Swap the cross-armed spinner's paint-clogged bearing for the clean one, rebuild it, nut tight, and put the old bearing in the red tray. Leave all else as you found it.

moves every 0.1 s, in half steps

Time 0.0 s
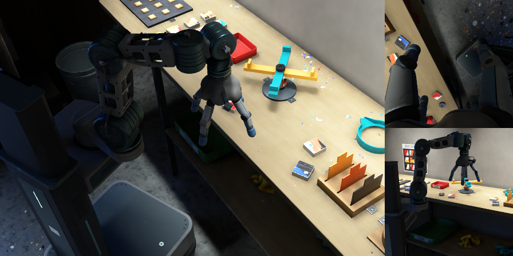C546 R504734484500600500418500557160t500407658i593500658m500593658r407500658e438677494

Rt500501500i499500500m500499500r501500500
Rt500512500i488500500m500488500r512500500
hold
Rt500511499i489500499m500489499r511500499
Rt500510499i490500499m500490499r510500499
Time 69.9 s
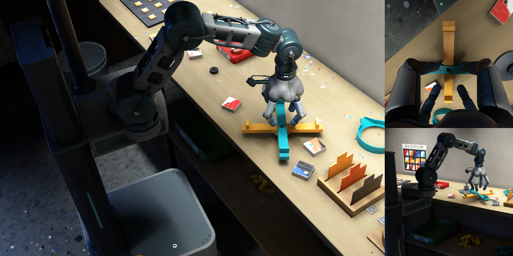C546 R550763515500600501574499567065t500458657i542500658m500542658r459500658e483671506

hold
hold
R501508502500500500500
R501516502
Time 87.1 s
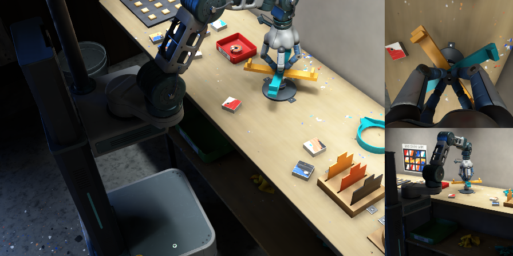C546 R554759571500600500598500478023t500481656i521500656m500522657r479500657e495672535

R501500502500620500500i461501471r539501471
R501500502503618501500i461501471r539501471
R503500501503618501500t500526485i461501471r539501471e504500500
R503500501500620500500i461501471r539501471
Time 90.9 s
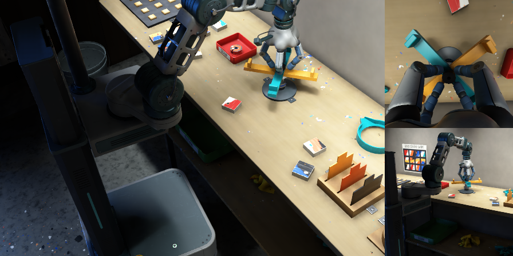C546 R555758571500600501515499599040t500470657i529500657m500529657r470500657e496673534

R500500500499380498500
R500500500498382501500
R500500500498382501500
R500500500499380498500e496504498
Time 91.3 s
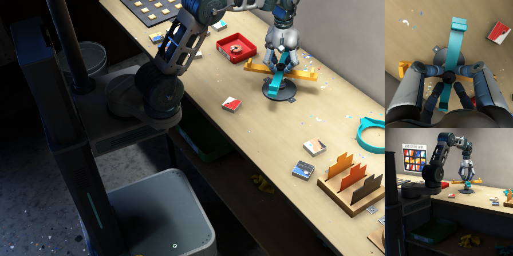C546 R555758571500600500442500582040t500470657i529500657m500529657r470500657e496673534

R499500498499380498500
R499498498500380500500
R501500502500384500500
R500500500500404500500e498506497
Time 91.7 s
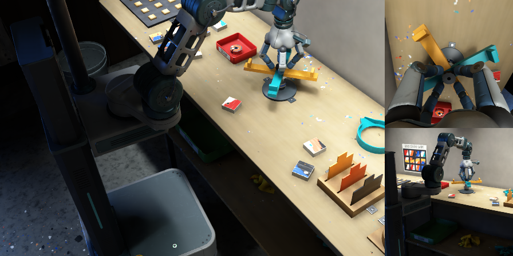C546 R555758571500600500400500507040t500470657i529500657m500529657r470500657e496674534

R500498500500432500500
R499500498500464500500
hold
R500500500500498500500
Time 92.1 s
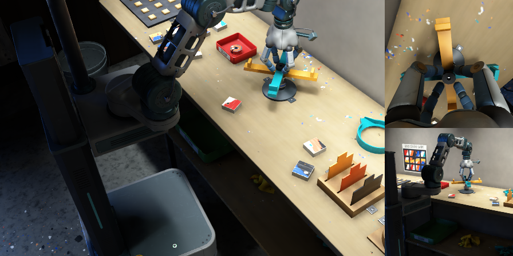C546 R555758571500600500406500465040t500470657i529500657m500529657r470500657e495674534

hold
hold
R498500501500504500500t500505500i496500500m500495500r505500500
R498500501500510500500t500511500i490500500m500489500r511500500
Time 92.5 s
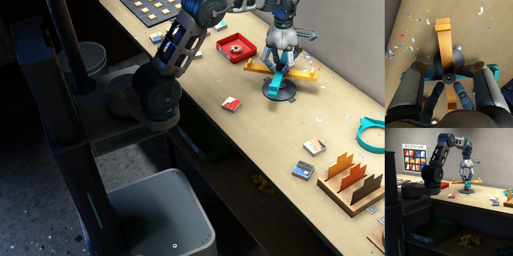C546 R555758571500600500406500465039t500471657i529500657m500529657r471500657e496674534

R500500500500518500500t500511500i490500500m500489500
R500500500500528500500t500511500i489500500m500489500r511500500
R500500500500546500500t500504498i494500497m500493497r506500497
R500502500500568500500t500513491i480500488m500479487r520500488
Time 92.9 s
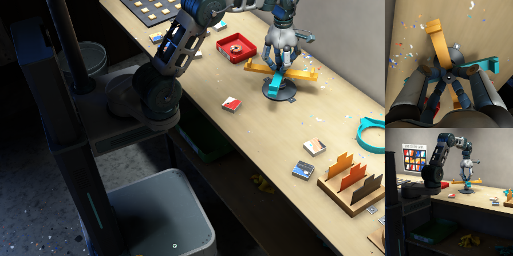C546 R555758571500600500401500487026t500478659i523500659m500523659r478500659e495674534

R500504500500592500500t500522485i468500477m500466476r533500477
R500502500500610500500t500524485i465500476m500464475r535500476e500502500
R500498500500618500500i466500478m500466477
R500498500500620500500i467500478r533500478
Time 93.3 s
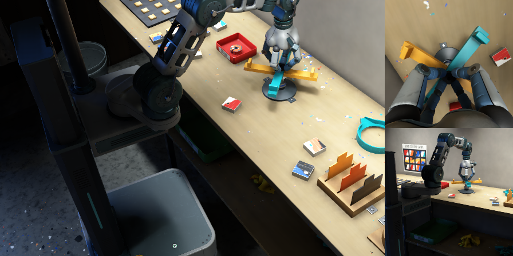C546 R555758571500600500413500549023t500479656i521500656m500521657r479500657e495674534

R500498500500620500500t500522487
R500498500500618500500
R500498500500618500500e501500502
R500498500500620500500
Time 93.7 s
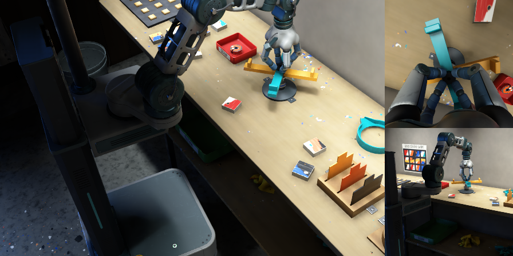C546 R555758571500600500493500600023t500479656i521500656m500521657r479500657e496673534

R500498500500620500500
R500498500500620500500
R500498500502620499500
R500498500502620499500e499500498
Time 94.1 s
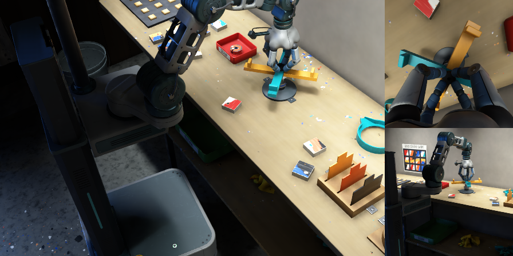C546 R555758571501600500573499569023t500479656i521500656m500521657r479500657e495672535

R500498500501618502500
R501498502501618502500
R501498502500620500500
R500498500500620500500
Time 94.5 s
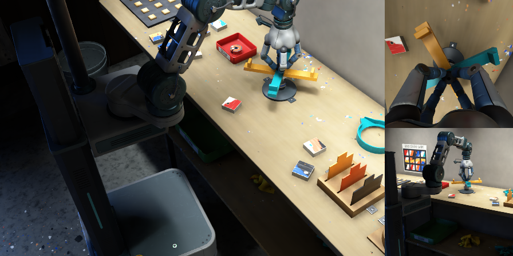C546 R555759571500600500599500488023t500479656i521500656m500521657r479500657e496671535

R500498500502620499500e502502499
R500498500502618499500
R500498500502618499500
R501498502501620502500
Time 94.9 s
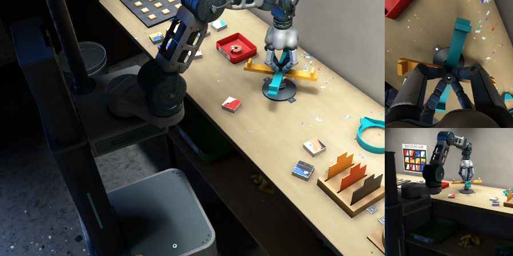C546 R555759571501600500563500423023t500479656i521500656m500521657r479500657e496671535

R500498500501620502500
R500498500502620499500
R500498500502620499500e499500498
R500498500500616500500
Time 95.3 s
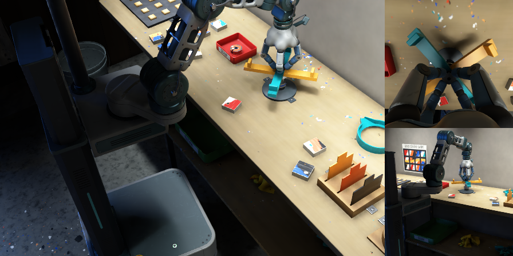C546 R555759571500600500470500405023t500479656i521500656m500521657r479500657e496670536

R500498500500594500500
R500498500500568500500
R500498500500538500500
hold
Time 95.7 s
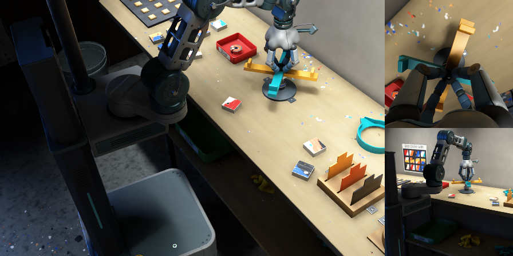C546 R555759571500600500426500433023t500479656i521500656m500521657r479500657e496670536

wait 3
Rt500521488m500465476r534500477
hold
R500496500
hold
hold
R500496500502498499500t500511495i482500491m500481490r518500490
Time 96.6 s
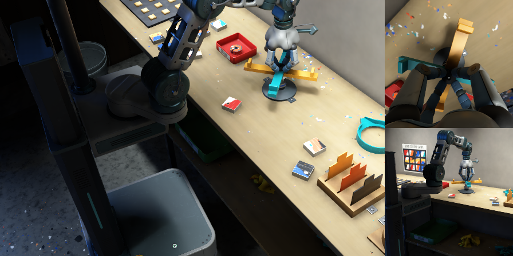C546 R555759571500600500426500433023t500479656i521500656m500521657r479500657e496670536

R500496500502496499500t500499500i501500500m500499500r501500500
R500498500500488500500t500498500i502500500m500502500r498500500
R500498500499476498500t500496500i504500500m500504500r496500500
R502498499499456498500t500496499i504500499m500504499r496500499
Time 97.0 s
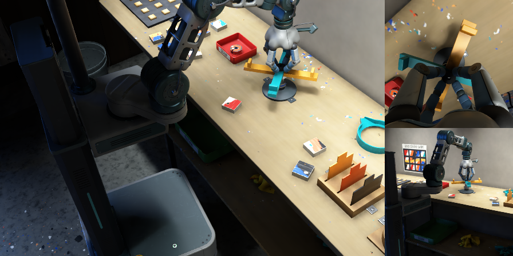C546 R555758571500600500432500426029t500476657i524500657m500524658r476500657e496669536

R500500500500434500500t500497500
R500502500500408500500t500499500i501500500
R500500500500390500500t500499500i501500500m500502500r498500500e501508495
R500498500500382500500t500499501i501500501r498500501
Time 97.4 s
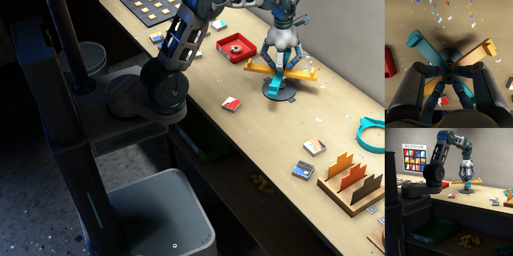C546 R555758571501600500478501402035t500473656i527500656m500527657r473500656e496670536

R500500500500380500500t500498501i502500501m500502501r498500501
R500502500500380500500t500498501r498500501
R500500500499380498500
R499498498499380498500
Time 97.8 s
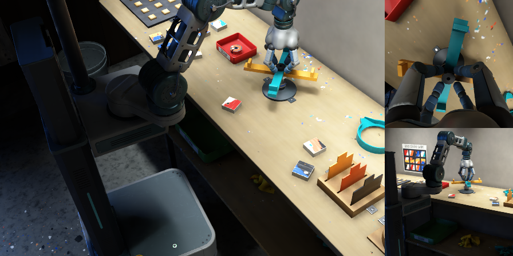C546 R555758571501600501570500428039t500471657i529500657m500529658r471500657e496671535

R498500501498380501500e501510497
R500500500498380501500
R500500500500380500500
R500500500500380500500
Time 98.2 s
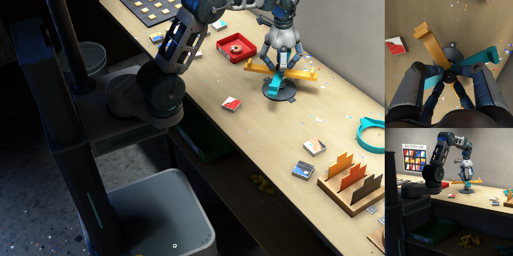C546 R555758571500600500600500509039t500471657i529500657m500529658r471500657e496672535

R500500500500380500500
R500500500500380500500
R500500500499380498500
R501500502499380498500e495508496
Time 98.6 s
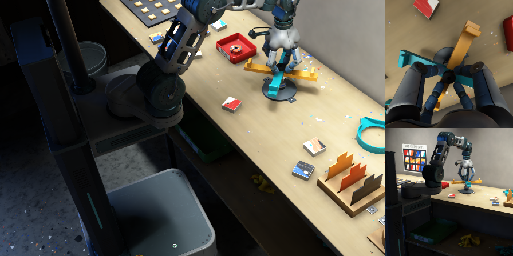C546 R555758570500600500565500576039t500471657i529500657m500529658r471500657e496672534

R500498500500382500500
R499500498500382500500
R500500500499380498500
R500500500499380498500
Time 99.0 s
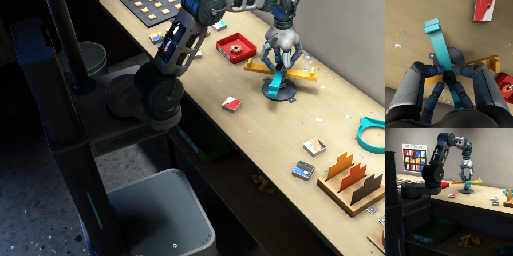C546 R555758571500600501472499596039t500471657i529500657m500529658r471500657e495673534

R500500500498380501500
R500500500498380501500e499508498
R500500500499380498500
R500498500501380497500
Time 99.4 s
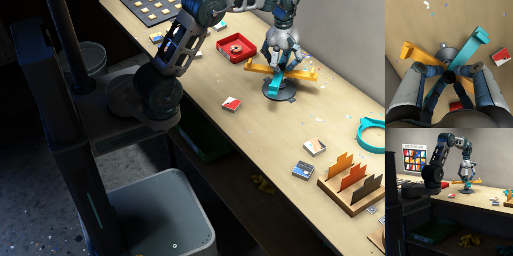C546 R555758571500600500413500549039t500471657i529500657m500529658r471500657e495674534

R500500500500384500500
R500502500500406500500
R500500500500432500500
R500500500500462500500
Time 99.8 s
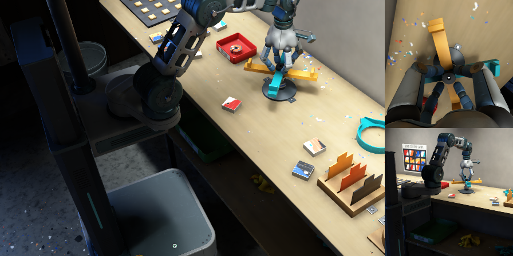C546 R555758571500600500404500471039t500471657i529500657m500529658r471500657e496674534

hold
R500500500
hold
Rt500506500i495500500m500494500r506500500
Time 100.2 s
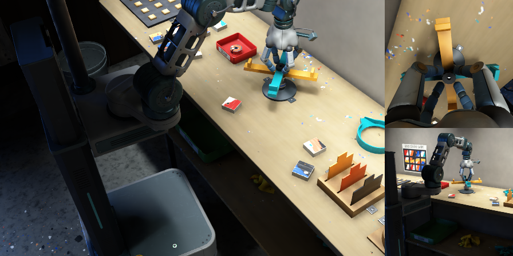C546 R555758571500600500406500465039t500471657i529500657m500529658r471500657e496674534

R500500500500504500500t500512500i489500500m500488500r512500500
R500500500500510500500t500512500i488500500m500488500r512500500
R500500500500518500500t500505500i494500500m500494500r506500500
R500502500500528500500t500508494i487500492m500485491r514500491
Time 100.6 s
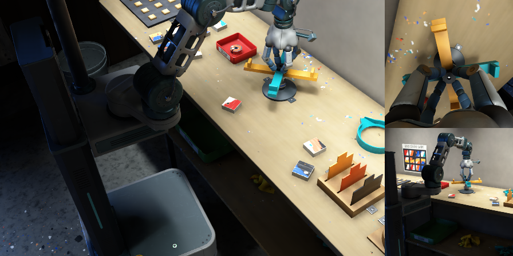C546 R555758571500600501403500474027t500478659i523500659m500524660r477500659e496674534

R500504500500546500500t500517488i473500482m500471481r528500481e499506498
R500502500500568500500t500524484i465500475m500463473r536500474
R500498500500592500500t500523487i466500477m500464476r535500477
R500498500500610500500t500522487i467500478r534500477
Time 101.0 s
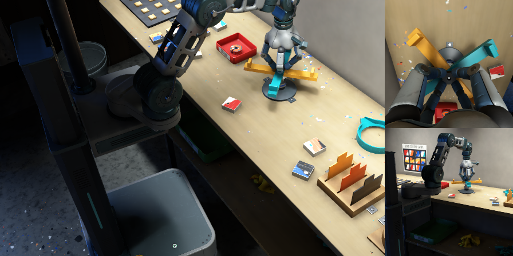C546 R555759571500600500402500520024t500479656i521500656m500522657r479500657e496674534

R500498500500618500500m500465477
R500498500500618500500e500500500
R500498500500618500500
R500498500500620500500
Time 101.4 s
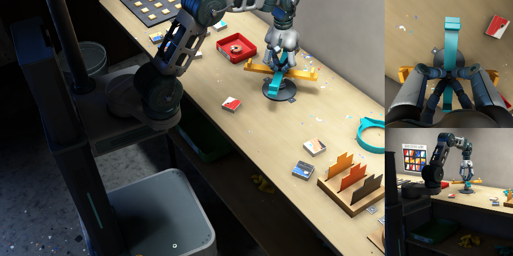C546 R555759571500600500461500592024t500479656i521500656m500522657r479500657e496674534

R500498500500620500500
R500498500500620500500
R500498500500620500500e500502500
R500498500500618500500
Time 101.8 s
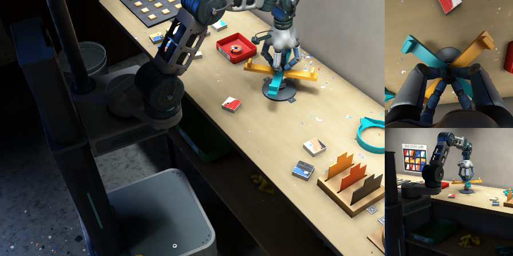C546 R555759570501600500547500588024t500479656i521500656m500522657r479500657e495673534

R500498500500618500500
R501498502501620502500
R501498502503620501500
R500498500500620500500
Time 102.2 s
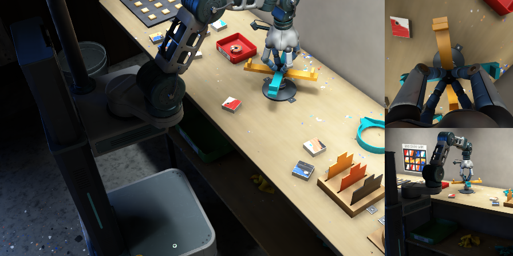C546 R555759571500600501598500521024t500479656i522500656m500522657r479500657e496672535

R500498500500620500500e501500502
R500498500500618500500
R500498500502618499500
R502498499501620502500t500521488m500465476
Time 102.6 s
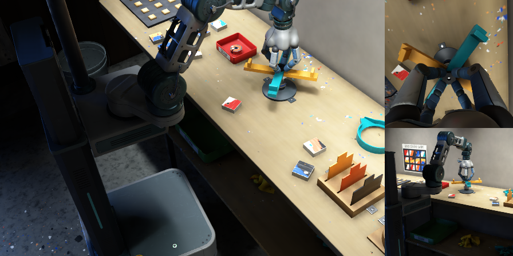C546 R555759571501600500578500438024t500479656i521500656m500522657r479500657e495671535

R502498499501620502500
R500498500500620500500e496500498
R500498500502620499500
R500498500502618499500
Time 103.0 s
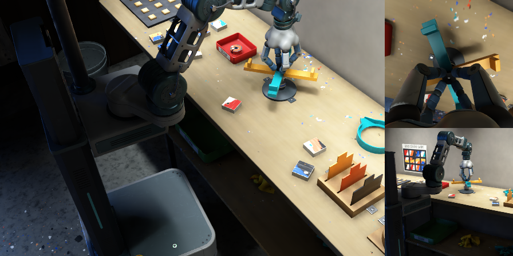C546 R555759571500600500502500400024t500479656i521500656m500522657r479500657e496671535

R500498500500618500500
R500498500500616500500
R500498500500596500500
R500498500500568500500
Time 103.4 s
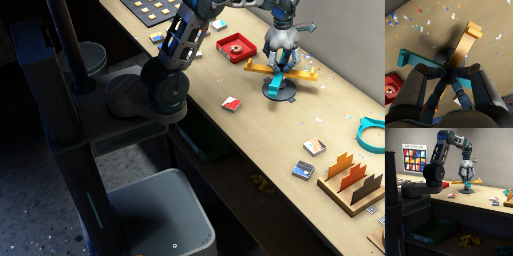C546 R555759571500600500433500426024t500479656i521500656m500522657r479500657e496669536

R500498500500536500500
hold
R500498500502502499500
hold
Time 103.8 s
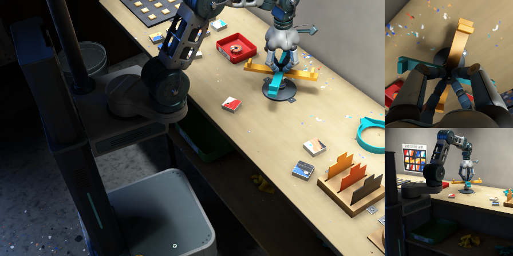C546 R555759571500600500425501433024t500479656i521500656m500522657r479500657e496669536

hold
R500498500500498500500t500516492i474500484m500472483r527500484
R500496500500494500500t500505498i491500496m500490496r510500496
R500498500500488500500t500499500i501500500m500501500r499500500
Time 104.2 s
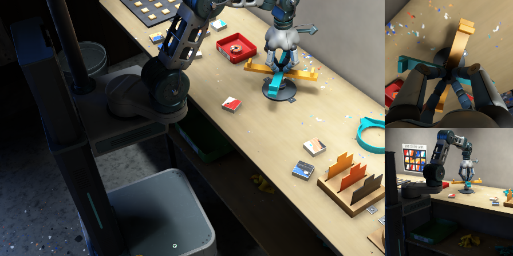C546 R555759571500600500427500431026t500478656i522500657m500523657r478500657e496669536

R500498500500478500500t500497500i503500500m500503500r497500500
R500498500500456500500t500496500i504500500m500504500r496500500e499508494
R500500500500432500500
R499500498499408498500
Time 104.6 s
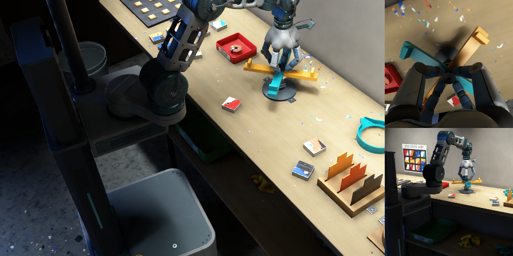C546 R555759571500600500459500409033t500474656i526500657m500526657r474500657e496670536

R500500500499390498500t500498500i502500500m500503500r497500500
R500500500500382500500t500498501i502500500
R501500497500380500500t500498501i502500500
R500500500500380500500t500498501r498500500
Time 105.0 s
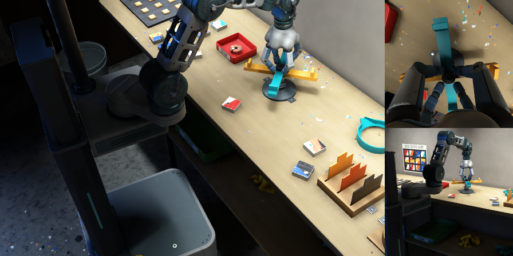C546 R555759570501600500543500410038t500472657i528500657m500529657r472500657e496670535

R498500501500380500500i501500500e500506496
R500500500500380500500
R502500499499380498500
R500500500499380498500
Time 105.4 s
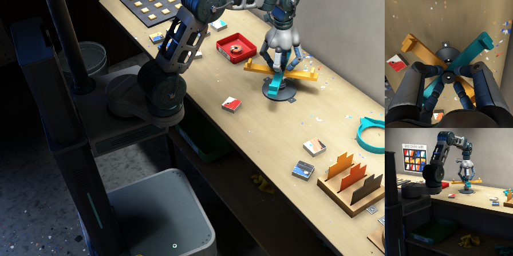C546 R555759571501600501597499476039t500471657i529500657m500529658r470500657e496671535

R498500501498380501500e502508499
R500500500498380501500
R500500500500380500500
R501500502500380500500
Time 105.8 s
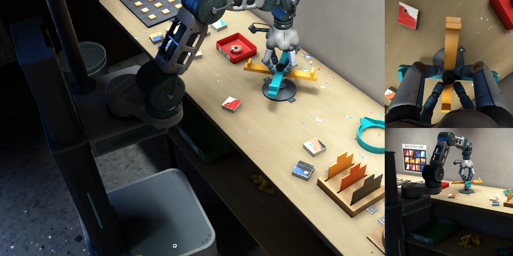C546 R555759571500600500580500560039t500471657i529500657m500529658r470500657e496672534

R500500500499380498500
R500500500499380498500e499510498
R500498500500382500500
R499500498500382500500
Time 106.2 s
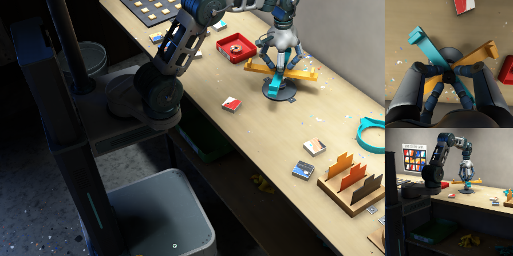C546 R555758570500600501505499600039t500471657i529500657m500529658r470500657e496674534

R500500500500380500500
R498500501499380498500
R500500500499380498500
R500500500499380498500
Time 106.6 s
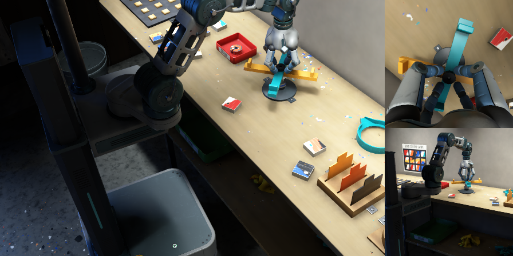C546 R555759571500600501426500567039t500471657i529500657m500529658r470500657e495673534

R500500500500380500500e501506497
R500500500500380500500
R500500500499384498500
R500500500499404498500
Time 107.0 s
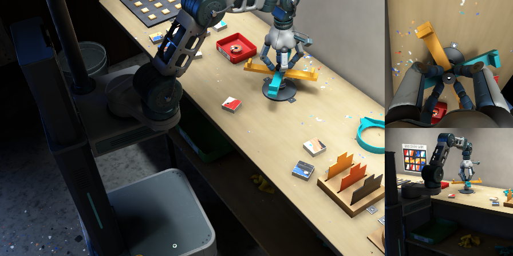C546 R555759571500600500401500488039t500471657i529500657m500529658r470500657e496674534

R500500500500430500500
R500500500500464500500
R500500500500488500500
hold
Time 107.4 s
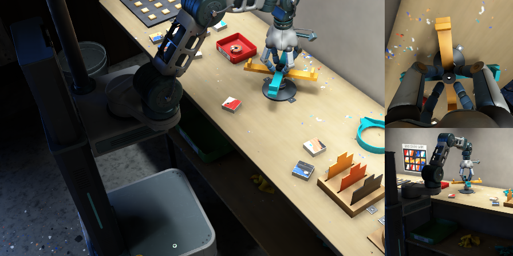C546 R555759571500600500406500465039t500471657i529500657m500529658r470500657e496674534

hold
hold
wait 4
R500502500500504500500t500512500i489500500m500488500r511500500
R500502500500510500500
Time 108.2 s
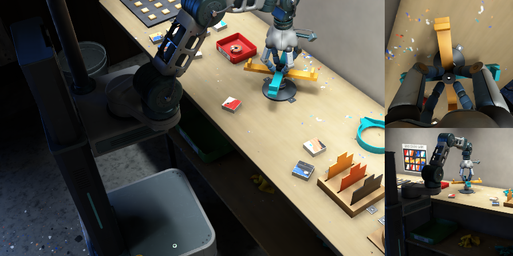C546 R555759571500600501406500467029t500476658i525500657m500525658r475500657e496674534

R500500500500518500500t500513500i489500500m500488500r512500500
R500500500500526500500t500505498i495500498m500493497r505500498
R500502500500546500500t500514491i481500489m500478487r519500489e503506501
R500502500500568500500t500523484i468500478m500466476r532500478
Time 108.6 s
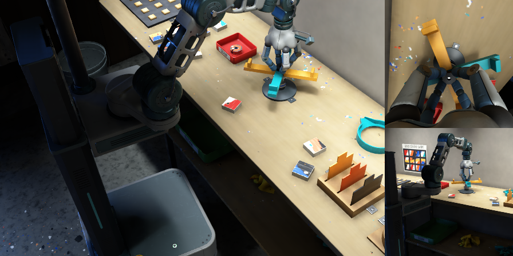C546 R555759571500600500400500493024t500479658i522500657m500522658r478500657e496674534

R500500500500592500500t500525483i464500475m500462473r535500475
R500498500500610500500t500524485i466500477m500463475r534500477
R500498500500618500500t500524486
R500498500500620500500e500502500
